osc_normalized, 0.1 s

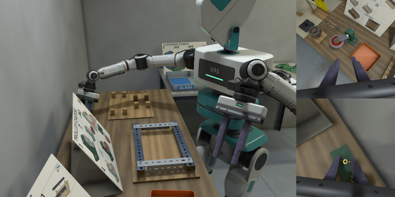R 603 -524 30, 43 18 -88, 39 -92 0, 34. L 504 364 270, 48 13 -87, 26 -97 0, 43. Base. Camera 1032 738 728, -52 -75 -41, -82 58 -2

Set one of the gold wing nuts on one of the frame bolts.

[-0.053, 0.046, 0.078, 0.001, -0.002, 0.008, 1.00, 0.000, 0.000, 0.000, 0.000, 0.000, 0.000, 0.33, 0.000, 0.000, 0.000]
